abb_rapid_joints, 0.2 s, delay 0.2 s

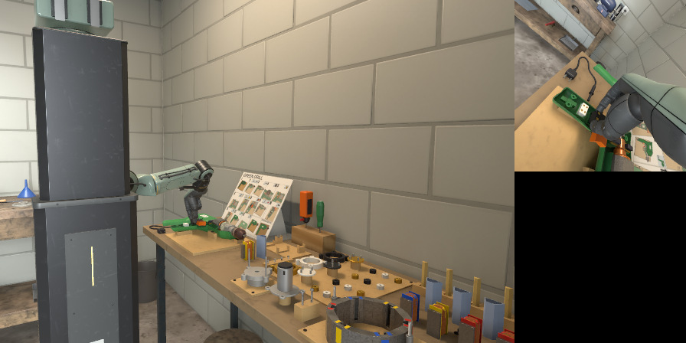R joints 83 15 86 37 -88 -78, 262 -491 74, 2 -9 -100, 100 -7 2, 10, tips 20 35 148, 21 74 150, 8 54 76, -14 52 68. Torso joints 809. Base. Camera -1209 154 431, 83 -56 -9, -56 -83 1
MoveAbsJ [83.5,14.9,86.1,36.6,-88.2,-78.3], vmax, fine, tool0;
g_MoveTo 10.2;
Set_thumb [20.3,34.6,148.2];
Set_index [21.5,74.1,149.8];
Set_middle [8.3,53.9,76.0];
Set_ring [-13.6,51.5,67.6];
Set_torso [809.1];
Set_base [0.0,0.0,0.0];

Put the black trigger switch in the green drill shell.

MoveAbsJ [83.5,15.1,85.0,36.6,-87.5,-78.9], vmax, fine, tool0;
g_MoveTo 0.0;
Set_thumb [22.2,52.7,142.8];
Set_index [24.1,56.5,144.0];
Set_middle [8.3,53.1,76.6];
Set_ring [-13.5,50.7,68.1];
Set_base [0.1,0.0,0.0];
